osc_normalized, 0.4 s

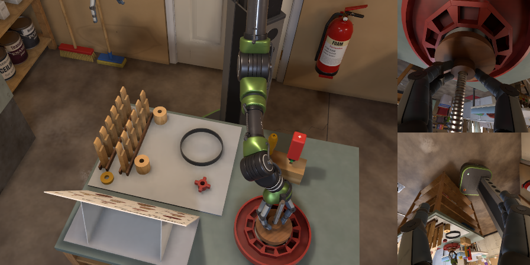R 389 -378 231, -19 25 -95, -96 -27 12, 126, tips 0 -75 146, 12 74 147, -12 74 147. L 330 742 98, 19 37 -91, -95 31 -7, 33, tips 0 25 144, 12 -26 146, -12 -25 146. Base. Camera 802 1046 1233, -32 -51 -80, -85 52 0

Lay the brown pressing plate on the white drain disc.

[0.000, 0.000, 0.000, 0.000, 0.000, 0.000, -1.00, 0.000, 0.000, 0.000, 0.000, 0.000, 0.000, 0.000, 0.000, 0.000, 0.005, 0.001, 0.003, 0.000, 0.000, 0.000, 0.37, 0.000, 0.128, 0.034, 0.000, -0.111, 0.026, 0.000, -0.112, 0.027, 0.000, 0.000, 0.000]
